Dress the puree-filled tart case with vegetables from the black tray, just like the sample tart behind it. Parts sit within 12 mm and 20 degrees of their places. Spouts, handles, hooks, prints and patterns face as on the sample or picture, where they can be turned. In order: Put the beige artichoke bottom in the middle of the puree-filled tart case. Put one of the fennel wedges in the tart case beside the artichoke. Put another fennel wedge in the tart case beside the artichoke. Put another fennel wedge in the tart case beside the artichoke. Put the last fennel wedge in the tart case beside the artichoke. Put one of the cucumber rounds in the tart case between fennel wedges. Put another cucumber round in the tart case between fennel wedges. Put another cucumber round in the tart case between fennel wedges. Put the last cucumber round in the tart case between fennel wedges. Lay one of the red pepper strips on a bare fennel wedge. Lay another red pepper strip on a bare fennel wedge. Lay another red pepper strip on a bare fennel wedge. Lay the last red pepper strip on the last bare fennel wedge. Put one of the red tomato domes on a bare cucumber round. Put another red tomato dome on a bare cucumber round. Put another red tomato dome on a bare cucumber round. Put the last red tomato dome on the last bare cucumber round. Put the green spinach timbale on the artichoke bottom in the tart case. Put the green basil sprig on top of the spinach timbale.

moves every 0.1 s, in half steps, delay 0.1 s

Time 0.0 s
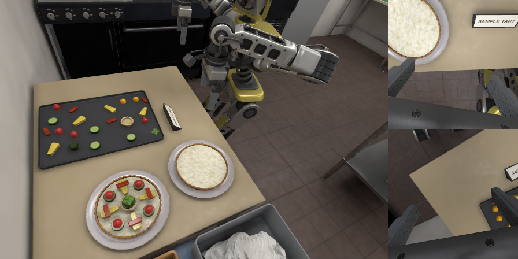C548 R499606478500600500515500401110e498563549 L525612389500600500485500599110e595570381

hold
R500502500
R500506500
R500512500e500512500 L500498500e500506503
R500518500e500520500 Le499510506
R500520500e502524499 Le498512507
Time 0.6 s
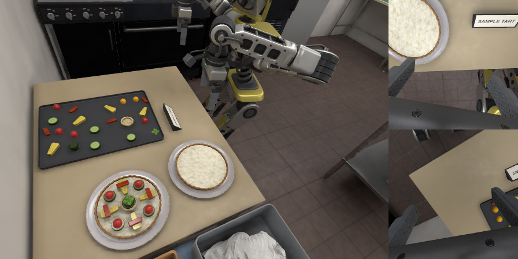C548 R500608478500600500515500401110e498564549 L525612389500600500485500599110e595570381

R500524500e500526500 Le498512507
R500530500e500532500 Le496516508
R500536500e500536500 Le496518511
R500538500e501538502 Le496518511
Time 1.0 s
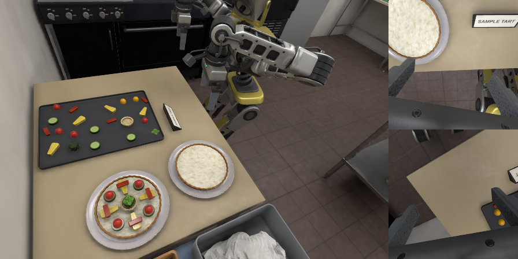C548 R500613478500600500515500401110e498570549 L525612389500600500485500599110e595573383

R500540500e500538500 Le495518512
R500542500e500540500 Le495518512
R500542500e498542501 Le495520512
R500542500e498542501 Le495520512
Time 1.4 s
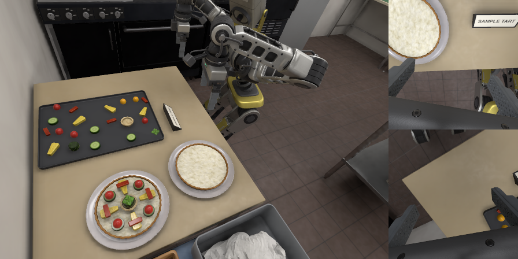C548 R500622478500600500515500401110e498578549 L525612389500600500485500599110e594577385

R500542500e500540500 Le493520514
R500540500e500540500 Le494520515
R500538500e500540500 Le491520515
R500536500e503538500 Le491520515
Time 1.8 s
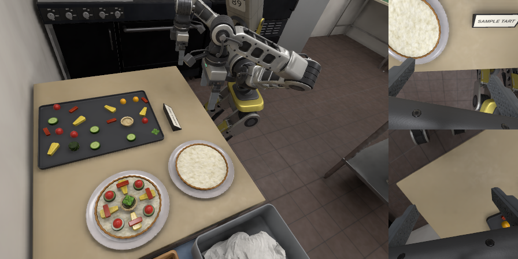C548 R500632478500600500515500401110e498587549 L525612389500600500485500599110e593582388

R500532500e503536500 Le491520515
R500526500e500530500 Le493516511
R500522500e500524500 L500502500e494512508
R500518500e500518500 Le497510505
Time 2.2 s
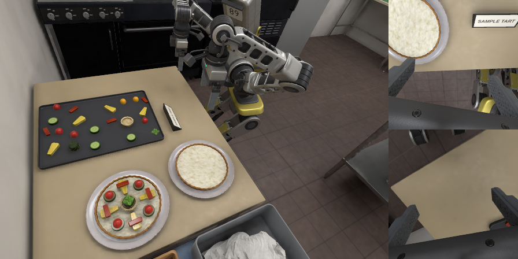C548 R500639478500600500515500401110e498595549 L525612389500600500485500599110e591586391

R500514500e500512500
hold
hold
hold
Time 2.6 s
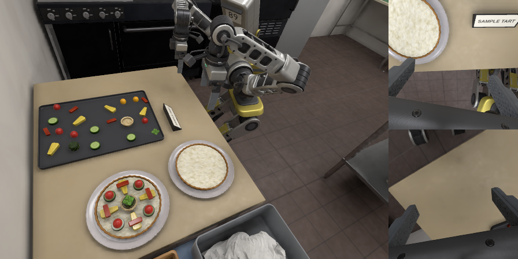C548 R499641478500600500515500401110e498598549 L525612389500600500485500599110e590587392

R500502500 B499500503
B498500510
B496500521
B493500532
